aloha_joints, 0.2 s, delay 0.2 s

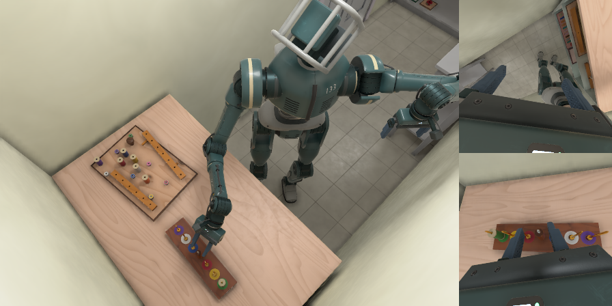R joints 25 25 -6 91 -2 -80 -138, 583 -423 148, 55 -43 -72, -62 -78 -1, 46. L joints 127 68 -83 122 -54 115 -117, 289 279 455, 0 0 -100, 0 -100 0, 110. Torso joints 508. Base. Camera 828 -302 1421, -45 0 -89, 3 100 -1
[2.212, 1.193, -1.452, 2.138, -0.941, 2.013, -2.035, 1.00, 0.436, 0.434, -0.110, 1.592, -0.041, -1.400, -2.414, 0.42, 0.508, 0.000, 0.000, 0.000]

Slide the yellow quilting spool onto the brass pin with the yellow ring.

[2.211, 1.194, -1.453, 2.139, -0.942, 2.012, -2.035, 1.00, 0.159, 0.531, 0.089, 1.811, 0.006, -1.430, -2.381, 0.42, 0.508, 0.000, 0.000, 0.000]
